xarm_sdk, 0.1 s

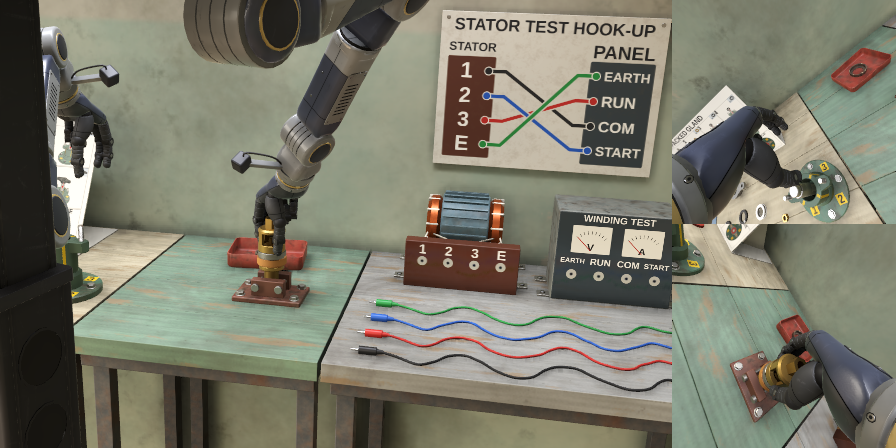R 495 -25 102, 0 1 -100, 66 75 1, 39, tips 15 18 124, 24 73 125, 6 73 125, -10 43 56, -22 42 51. L 398 284 223, 0 0 -100, -97 -23 0, 68, tips 15 -5 124, 24 -88 126, 6 -88 125, -10 -40 66, -22 -39 60. Base. Camera -718 -680 548, 88 39 -28, 41 -91 3
right.set_servo_cartesian([494.6, -25.3, 101.6, 179.7, -0.3, 139.0])
right.set_gripper_position(350)
right.move_thumb(14.9, 18.5, 124.1)
right.move_index(23.7, 72.7, 125.2)
right.move_middle(5.7, 73.2, 125.2)
right.move_ring(-10.1, 43.4, 55.6)
right.move_little(-21.9, 42.2, 50.8)
left.set_servo_cartesian([397.6, 284.4, 223.2, 179.9, 0.0, -76.9])
left.set_gripper_position(601)
left.move_thumb(14.6, -5.3, 124.4)
left.move_index(24.1, -88.4, 125.5)
left.move_middle(6.0, -87.9, 125.4)
left.move_ring(-10.1, -40.0, 66.0)
left.move_little(-21.6, -38.9, 59.6)
base.move(0.0, 0.0, 0.0)

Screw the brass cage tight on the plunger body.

right.set_servo_cartesian([494.6, -25.0, 102.0, 180.2, 0.0, 129.5])
right.set_gripper_position(216)
right.move_thumb(17.9, 44.8, 117.1)
right.move_index(22.7, 59.8, 122.3)
right.move_middle(5.6, 59.3, 121.2)
right.move_ring(-10.3, 43.8, 55.4)
right.move_little(-21.4, 42.2, 50.8)
left.set_servo_cartesian([397.7, 284.4, 223.1, 179.9, -0.1, -76.9])
left.set_gripper_position(600)
left.move_thumb(14.7, -4.7, 124.4)
left.move_index(24.0, -89.0, 125.5)
left.move_middle(6.0, -88.0, 125.4)
left.move_ring(-10.1, -39.9, 66.1)
left.move_little(-21.3, -39.0, 59.6)
base.move(-0.1, 0.1, 0.0)
